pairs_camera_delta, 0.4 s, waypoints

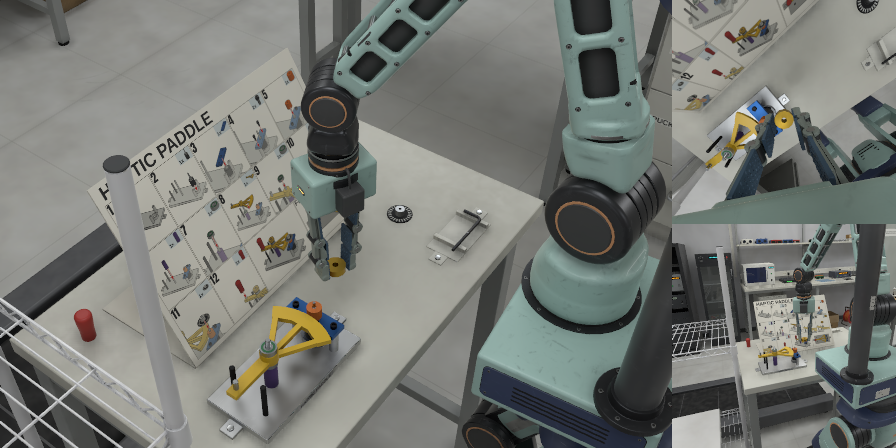R -1 50 1210, 1 72 70, 86 -36 35, 29. Base. Camera 1008, 0 -72 -69

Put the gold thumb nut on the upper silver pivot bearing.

position x=-52 y=+42 z=-55 rotation rx=-0.8 ry=-22.8 rz=-21.6 grip=-29 | base forward=+0 left=+0 turn_left=+0.0
